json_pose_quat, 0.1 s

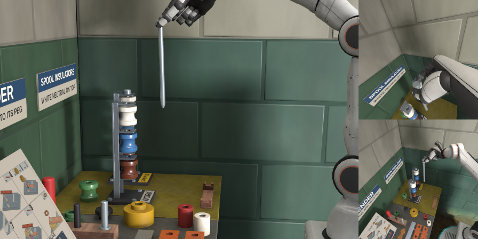R 636 -224 558, 67 22 -70, 31 -95 -1, 9, tips 21 45 176, 22 88 177, 10 64 88, -15 61 79, -31 59 72. Base. Camera 311 1323 570, 17 -97 -20, -99 -17 0
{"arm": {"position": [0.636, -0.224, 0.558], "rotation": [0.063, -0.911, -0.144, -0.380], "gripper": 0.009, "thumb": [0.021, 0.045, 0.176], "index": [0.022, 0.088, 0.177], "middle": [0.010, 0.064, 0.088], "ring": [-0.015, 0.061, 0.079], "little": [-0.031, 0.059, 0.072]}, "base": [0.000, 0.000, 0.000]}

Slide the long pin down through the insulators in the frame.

{"arm": {"position": [0.672, -0.203, 0.584], "rotation": [0.043, -0.915, -0.096, -0.391], "gripper": 0.000, "thumb": [0.024, 0.064, 0.171], "index": [0.025, 0.071, 0.172], "ring": [-0.014, 0.061, 0.079], "little": [-0.030, 0.059, 0.072]}}
